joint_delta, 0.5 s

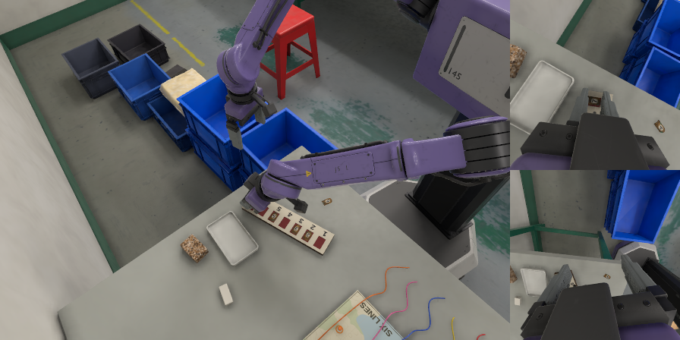R joints 134 24 19 86 -19 -67 101, 566 -276 122, 0 0 -100, -90 -44 0, 94. L joints 95 -17 37 36 -7 -44 -26, 648 -140 36, 24 -47 -85, -89 -45 0, 26. Torso joints 693. Camera 785 286 770, -21 -55 -81, -87 48 -10

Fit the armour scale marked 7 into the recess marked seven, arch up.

L492499498496498505496499
